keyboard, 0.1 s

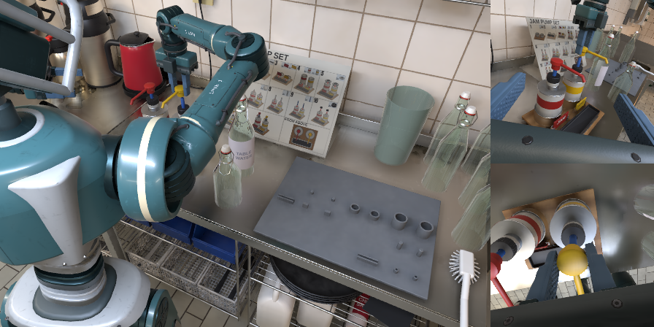R -195 580 955, -1 100 0, 90 0 -44, 32. L -497 547 941, 98 11 16, 16 0 -99, 110. Base. Camera 819, 0 68 73, 100 0 0

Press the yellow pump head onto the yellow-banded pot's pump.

R> x32
